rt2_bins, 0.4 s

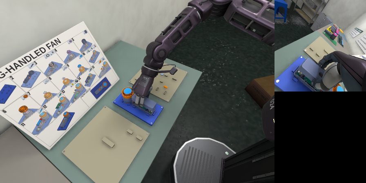R 501 24 68, 1 0 -100, 16 99 0, 30, tips 13 17 104, 20 60 105, 5 60 105, -9 35 47, -18 35 42. Base. Camera 380 333 561, 27 -55 -79, -91 -42 -2

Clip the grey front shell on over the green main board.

0 131 127 112 131 128 128 206 128 128 128 128 128 128 128 128 128 128 128 128 128 128 128 128 128 128
